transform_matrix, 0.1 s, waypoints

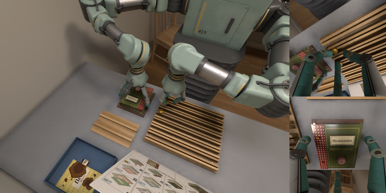R 419 -209 51, 0 0 -100, -44 -90 0, 142, tips 0 -82 147, 71 41 146, -71 41 147. L 398 -55 73, 0 0 -100, -11 99 0, 32, tips 0 24 147, 21 -12 146, -20 -12 147. Base. Camera 770 4 588, -53 -26 -81, -47 88 2
right matrix: 0.899 -0.439 0.004 0.419 -0.439 -0.899 -0.004 -0.209 0.005 0.002 -1.000 0.051; gripper: 0.142; thumb: 0.000 -0.082 0.147; index: 0.071 0.041 0.146; middle: -0.071 0.041 0.147
left matrix: -0.993 -0.114 0.002 0.398 -0.114 0.993 0.003 -0.055 -0.002 0.003 -1.000 0.073; gripper: 0.032; thumb: 0.000 0.024 0.147; index: 0.021 -0.012 0.146; middle: -0.020 -0.012 0.147
base: 0.000 0.000 0.000

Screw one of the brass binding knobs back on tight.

right matrix: 0.902 -0.432 -0.002 0.419 -0.432 -0.902 -0.006 -0.210 0.000 0.006 -1.000 0.069; gripper: 0.139; thumb: 0.000 -0.077 0.146; index: 0.066 0.038 0.146; middle: -0.067 0.039 0.147
left matrix: -0.993 -0.115 0.002 0.391 -0.115 0.993 0.002 -0.063 -0.002 0.001 -1.000 0.058; gripper: 0.026; thumb: 0.000 0.021 0.146; index: 0.018 -0.010 0.146; middle: -0.017 -0.010 0.146
